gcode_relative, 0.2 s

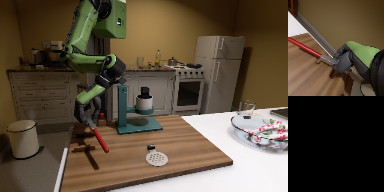R 382 -496 109, -2 1 -100, -44 -90 0, 11, tips 15 34 124, 24 59 126, 6 59 125, -10 42 56. Base. Camera 835 -871 383, -49 82 -29, 85 52 4

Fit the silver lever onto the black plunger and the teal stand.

G91 G1 X6.3 Y8.8 Z10.6 A0.4 B-0.5 C8.3 S0.0
